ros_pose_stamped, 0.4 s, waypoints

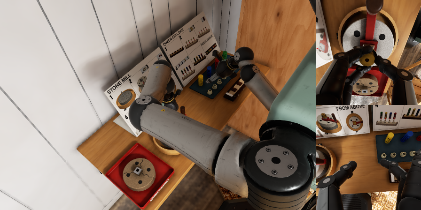R 520 -296 223, 61 -2 -79, -2 -100 1, 48, tips 0 -34 145, 23 96 135, 0 32 147, -23 102 129. L 560 -5 152, 0 0 -100, -100 -1 0, 26, tips 0 21 144, 23 -1 144, 0 -24 147, -23 1 146. Base. Camera 72 479 1038, 50 -44 -74, -75 -65 -13
right_pose: {position: {x: 0.5203, y: -0.2958, z: 0.2228}, orientation: {x: 0.947, y: -0.007, z: 0.322, w: 0.008}}
right_gripper: {position: 0.0481}
right_thumb: {thumb_x: 0.0000, thumb_y: -0.0336, thumb_z: 0.1449}
right_index: {index_x: 0.0230, index_y: 0.0958, index_z: 0.1349}
right_middle: {middle_x: 0.0000, middle_y: 0.0323, middle_z: 0.1465}
right_ring: {ring_x: -0.0230, ring_y: 0.1024, ring_z: 0.1293}
left_pose: {position: {x: 0.5599, y: -0.0050, z: 0.1519}, orientation: {x: 0.712, y: -0.703, z: -0.001, w: 0.002}}
left_gripper: {position: 0.0264}
left_thumb: {thumb_x: 0.0000, thumb_y: 0.0205, thumb_z: 0.1441}
left_index: {index_x: 0.0230, index_y: -0.0015, index_z: 0.1443}
left_middle: {middle_x: 0.0000, middle_y: -0.0235, middle_z: 0.1473}
left_ring: {ring_x: -0.0230, ring_y: 0.0009, ring_z: 0.1458}
base: {forward: 0.0000, left: 0.0000, turn_left: 0.000}

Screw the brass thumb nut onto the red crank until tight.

right_pose: {position: {x: 0.5200, y: -0.2958, z: 0.2230}, orientation: {x: 0.946, y: -0.009, z: 0.325, w: 0.011}}
right_gripper: {position: 0.0477}
right_thumb: {thumb_x: 0.0000, thumb_y: -0.0337, thumb_z: 0.1449}
right_index: {index_x: 0.0230, index_y: 0.0997, index_z: 0.1314}
right_middle: {middle_x: 0.0000, middle_y: 0.0324, middle_z: 0.1465}
right_ring: {ring_x: -0.0230, ring_y: 0.1026, ring_z: 0.1296}
left_pose: {position: {x: 0.5599, y: -0.0050, z: 0.1479}, orientation: {x: 0.711, y: -0.703, z: 0.001, w: 0.001}}
left_gripper: {position: 0.0120}
left_thumb: {thumb_x: 0.0000, thumb_y: 0.0107, thumb_z: 0.1409}
left_index: {index_x: 0.0230, index_y: -0.0010, index_z: 0.1438}
left_middle: {middle_x: 0.0000, middle_y: -0.0096, middle_z: 0.1433}
left_ring: {ring_x: -0.0230, ring_y: 0.0011, ring_z: 0.1458}
base: {forward: -0.0001, left: -0.0007, turn_left: 0.000}
